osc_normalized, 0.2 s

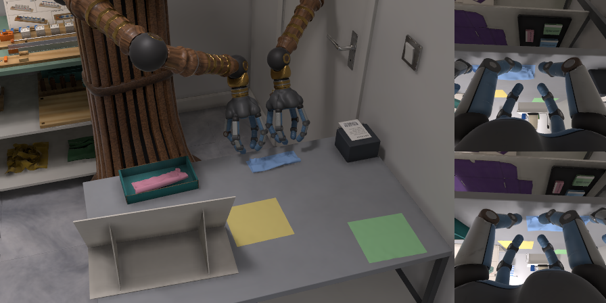R 552 174 54, 46 -10 -88, 76 57 33, 54, tips 0 -37 179, 37 0 179, 1 37 179, -37 0 179. L 582 330 53, 46 -10 -88, -47 82 -33, 55, tips 0 37 179, 38 0 179, 0 -37 178, -37 0 179. Base. Camera 1887 -675 1296, -68 39 -62, 50 86 -1

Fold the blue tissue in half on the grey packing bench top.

[0.041, -0.009, 0.015, 0.049, 0.266, -0.002, 0.44, 0.000, 0.000, 0.000, 0.000, 0.000, 0.000, 0.000, 0.000, 0.000, 0.000, 0.000, 0.000, 0.047, -0.005, 0.018, 0.074, 0.263, 0.003, 0.44, 0.000, 0.000, 0.000, 0.000, 0.000, 0.000, 0.000, 0.000, 0.000, 0.000, 0.000, 0.000, 0.000, 0.000, 0.000]
